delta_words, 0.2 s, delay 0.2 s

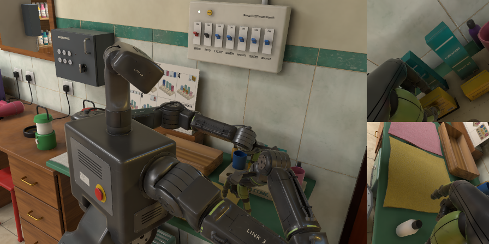R 181 590 782, 0 100 0, -47 0 88, 72, tips 15 -12 123, 15 105 123, 7 43 74, -10 40 66, -21 39 59. L 303 615 1071, 8 97 22, -51 23 -83, 8, tips 16 -30 124, 16 -60 125, 6 -45 62, -10 -43 56, -22 -42 51. Base. Camera 1559, 2 39 92, 100 -4 0

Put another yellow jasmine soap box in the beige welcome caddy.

R right 0 tipaway 0 open 1t500500500i500500500m500500500r500500500l500500500 L down 4 away 1 tipaway 0 close 8t502486496i501512496m500500500r500501500l500500500 B500500500
